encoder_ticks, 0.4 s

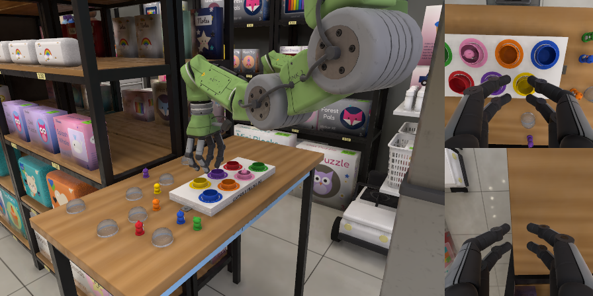R joints 28 -7 76 27 141 117 22, 482 -415 80, 0 0 -100, 0 100 0, 27, tips 18 -22 147, 18 21 147, -18 22 147, -18 -22 147. L joints -20 -32 80 53 50 -132 -21, 412 67 82, -6 -1 -100, 0 100 -1, 27, tips 18 21 147, 18 -21 147, -18 -21 147, -18 21 147. Torso joints 769. Base. Camera -105 649 403, 59 -74 -33, -79 -62 -2
2372,1965,2913,2350,3648,3380,2299,27,18,-22,147,18,21,147,-18,22,147,-18,-22,147,1816,1688,2963,2648,2614,550,1810,27,18,21,147,18,-21,147,-18,-21,147,-18,21,147,769,0,0,2048

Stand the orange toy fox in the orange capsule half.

2371,1965,2913,2350,3648,3380,2299,27,19,-22,147,18,22,147,-18,21,147,-18,-22,147,1988,1730,2914,2663,2592,557,1630,27,18,21,147,18,-21,147,-18,-21,147,-18,21,147,769,0,0,2048
